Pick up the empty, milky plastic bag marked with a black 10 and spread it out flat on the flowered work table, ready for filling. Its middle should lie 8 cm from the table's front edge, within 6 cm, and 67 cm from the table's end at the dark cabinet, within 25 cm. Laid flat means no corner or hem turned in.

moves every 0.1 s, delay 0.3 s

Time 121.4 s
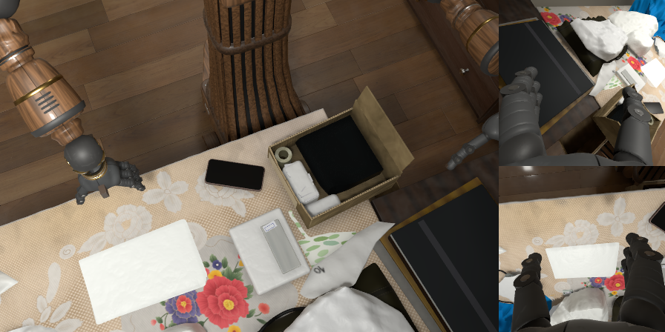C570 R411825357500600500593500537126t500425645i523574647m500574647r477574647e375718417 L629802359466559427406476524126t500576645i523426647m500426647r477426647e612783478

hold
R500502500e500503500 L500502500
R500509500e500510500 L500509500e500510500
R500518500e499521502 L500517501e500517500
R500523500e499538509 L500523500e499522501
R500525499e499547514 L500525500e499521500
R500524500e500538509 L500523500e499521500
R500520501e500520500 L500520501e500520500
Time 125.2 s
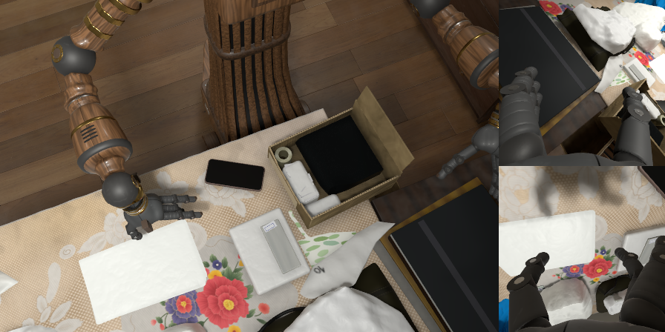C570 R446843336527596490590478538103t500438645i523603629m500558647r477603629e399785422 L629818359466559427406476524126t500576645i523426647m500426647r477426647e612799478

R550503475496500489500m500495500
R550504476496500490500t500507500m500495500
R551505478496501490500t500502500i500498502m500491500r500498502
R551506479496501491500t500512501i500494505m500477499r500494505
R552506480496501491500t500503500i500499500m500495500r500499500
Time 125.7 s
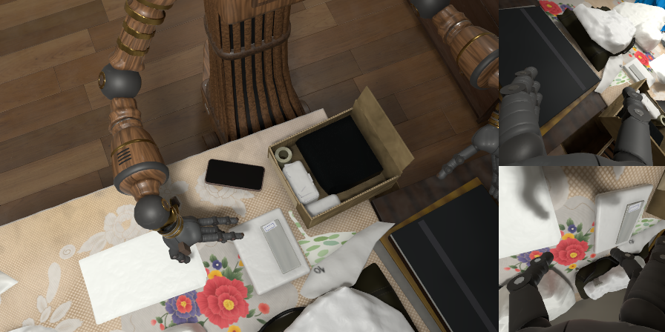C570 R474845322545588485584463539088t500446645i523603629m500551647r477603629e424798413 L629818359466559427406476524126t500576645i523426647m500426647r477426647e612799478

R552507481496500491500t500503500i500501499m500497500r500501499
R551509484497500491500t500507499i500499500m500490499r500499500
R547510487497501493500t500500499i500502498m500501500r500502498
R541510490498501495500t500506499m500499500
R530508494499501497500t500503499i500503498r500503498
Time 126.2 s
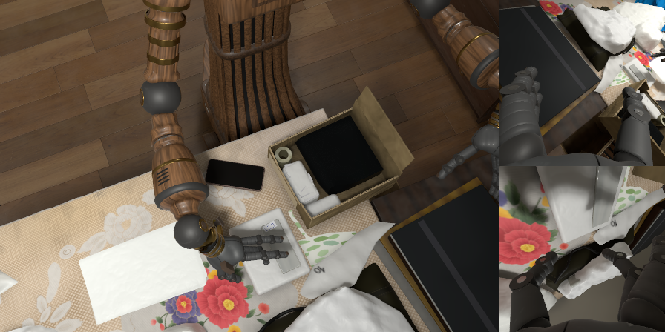C570 R504849311560577479577451541069t500452646i523601630m500539647r477601630e447800406 L629818359466559427406476524126t500576645i523426647m500426647r477426647e612799478

R520507497499501498500t500504500
R510505500t500505500
Ri500498502m500493499r500498502
Rt500509499i500495505m500485497r500495505
Rt500502500i500499500m500498500r500499500
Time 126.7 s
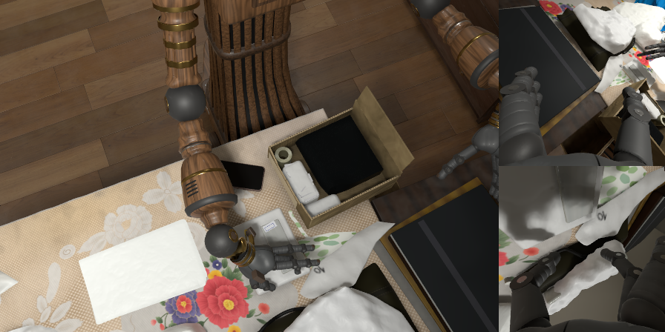C570 R519853308564573477575448541063t500457645i523603629m500537647r477603629e458799404 L629818359466559427406476524126t500576645i523426647m500426647r477426647e612799478

R500500500t500503500i500501499r500501499
R503504497499501499500t500502501i500503497r500503497
R508508493497502498500t500503501m500502501
R511512491495504497500t500503500i500502498m500494500r500502498
R513514489494505496500i500503497m500499500r500503497
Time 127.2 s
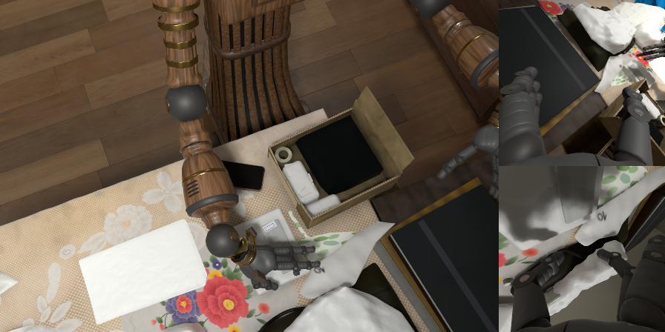C570 R519854308564573476575448541053t500463645i523600632m500533646r477600632e459799403 L629818359466559427406476524126t500576645i523426647m500426647r477426647e612799478

R514515489494504496500i500504496r500504496
R515514490494504497500i500504496r500504496
R515514492495504498500
R516513494495504498500
R516510498497503498500
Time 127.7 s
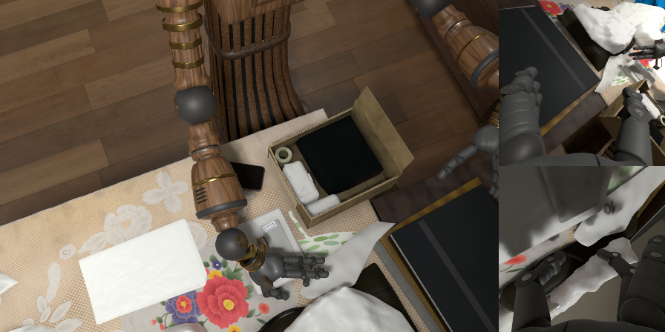C570 R526861302567566465574447541049t500465645i523599632m500532646r477599632e464797402 L629818359466559427406476524126t500576645i523426647m500426647r477426647e612799478

R514505501498502499500
R513502503
R513500505
R511500505
R510500504
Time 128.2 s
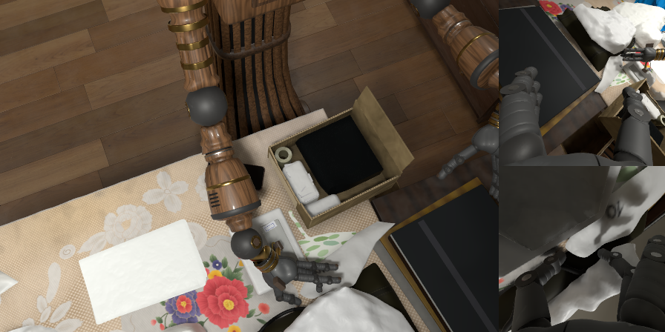C570 R535866300567561457575447541049t500466645i523599632m500533646r477599632e472794399 L629818359466559427406476524126t500576645i523426647m500426647r477426647e612799478

R508500503
R505500503
R503500502t500499500
hold
hold
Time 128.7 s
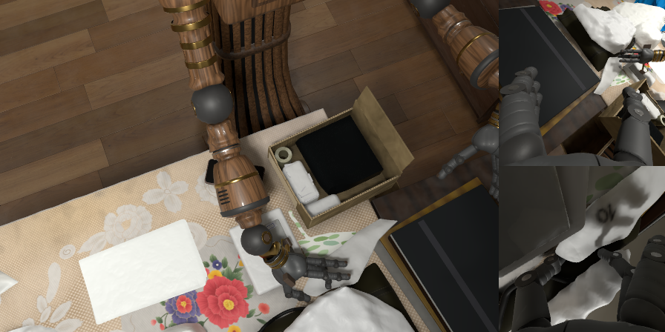C570 R540866302566561457575447540049t500466645i523599632m500533646r477599632e474795401 L629818359466559427406476524126t500576645i523426647m500426647r477426647e612799478

Rt500504500i500504497m500496500r500504497
Rm500495500
Rt500504500
Rt500504500m500495500
Rt500505500m500495500
Rm500495500
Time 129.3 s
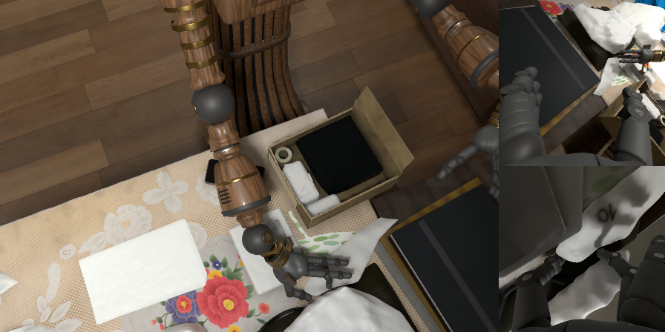C570 R540867303566562458575447540044t500468645i523602630m500530647r477602630e475795401 L629818359466559427406476524126t500576645i523426647m500426647r477426647e612799478

Rt500505500m500495500
Rt500504500m500495500
Rt500504500m500495500
Rt500504500m500495500
Rt500504500m500495500
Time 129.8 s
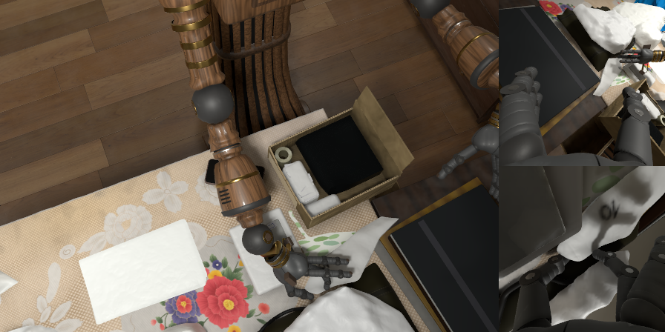C570 R540866303567561458575447540032t500474645i523603629m500523646r477603629e475795401 L629818359466559427406476524126t500576645i523426647m500426647r477426647e612799478

Rt500504500m500495500
Rt500504500m500495500
Rt500504500m500495500
Rt500504500m500495500
Rt500504500m500495500
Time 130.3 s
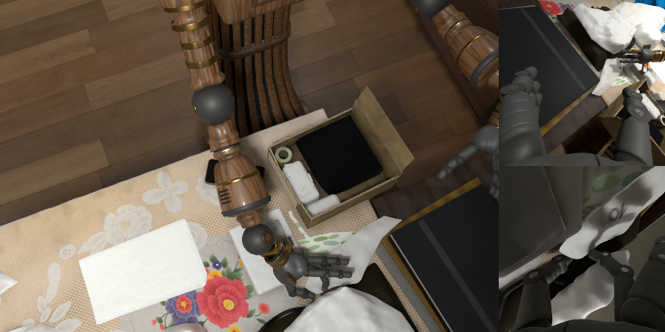C570 R540866303567561458575447540019t500479645i523603629m500516647r477603629e475795401 L629818359466559427406476524126t500576645i523426647m500426647r477426647e612799478

Rt500504500m500495500
Rt500504500m500495500
Rt500504500m500495500
Rt500504500m500495500
Rt500504501m500494500
